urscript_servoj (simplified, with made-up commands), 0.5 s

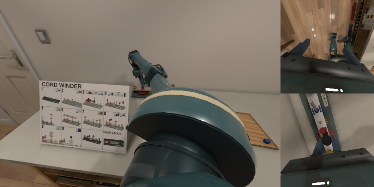R joints 67 66 -40 30 -134 106 120, 340 -730 103, -28 -7 -96, -29 96 2, 26. L joints -2 124 33 118 -46 96 -138, 306 294 338, 0 0 -100, 0 -100 0, 110. Torso joints 344. Base. Head -66 34. Camera 66 -80 491, 34 -75 -56, -91 -41 0
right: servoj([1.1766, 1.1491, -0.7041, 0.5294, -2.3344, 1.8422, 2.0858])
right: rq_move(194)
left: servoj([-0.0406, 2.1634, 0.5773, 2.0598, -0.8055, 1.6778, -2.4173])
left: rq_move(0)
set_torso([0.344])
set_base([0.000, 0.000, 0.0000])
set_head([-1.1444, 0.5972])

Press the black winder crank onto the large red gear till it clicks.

right: servoj([1.1762, 1.1380, -0.7118, 0.5089, -2.3407, 1.8164, 2.0830])
right: rq_move(219)
set_base([0.000, 0.000, -0.0003])
